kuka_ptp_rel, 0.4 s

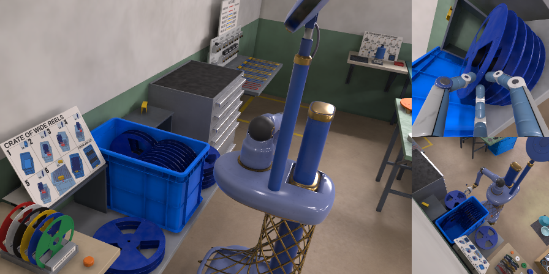R joints 96 100 10 81 81 69 1, 328 -361 142, 98 1 -19, -19 1 -98, 21, tips 0 -18 146, 17 10 146, -16 9 146. Torso joints 591. Base. Camera -183 1425 1293, 29 -83 -47, -92 -37 10

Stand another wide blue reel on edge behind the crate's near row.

PTP_REL {A1 -0.86, A2 0.22, A3 0.89, A4 -0.08, A5 0.73, A6 -0.90, A7 -0.19}
GRIP(8.8)
SET_thumb({thumb_x 0.0, thumb_y 4.6, thumb_z 0.0})
SET_index({index_x -2.4, index_y -1.5, index_z 0.0})
SET_middle({middle_x 4.2, middle_y -2.2, middle_z 0.1})
